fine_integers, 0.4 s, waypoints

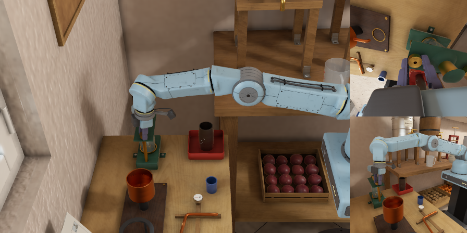R 805 -29 167, 11 2 -99, 45 -89 3, 25. Camera 544 1181 1224, 10 -78 -62, -100 -7 -6
80481,-2876,16733,30474,7305,1722,2516

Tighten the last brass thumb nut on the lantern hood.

81347,-2847,16740,30911,-4719,2436,1539
